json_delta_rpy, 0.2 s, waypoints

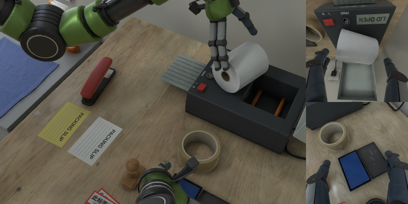R 580 -232 66, 56 26 -79, 40 -92 -2, 126, tips 0 -75 146, 12 74 147, -12 74 147. L 777 40 183, 34 -40 -85, 79 61 2, 126, tips 0 75 145, 12 -74 147, -12 -74 146. Camera 432 -534 748, 15 62 -77, 97 -24 0

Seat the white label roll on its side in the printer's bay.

{"right": {"position": {"x": 0.0, "y": -0.3, "z": -0.1}}, "left": {"position": {"x": 0.0, "y": 2.0, "z": -1.1}, "rotation": {"roll": 0.3, "pitch": 1.5, "yaw": -10.0}, "thumb": {"thumb_x": 0.0, "thumb_y": -0.7, "thumb_z": 0.1}, "index": {"index_x": 0.0, "index_y": 0.9, "index_z": -0.1}, "middle": {"middle_x": 0.0, "middle_y": -0.1, "middle_z": 0.8}}}
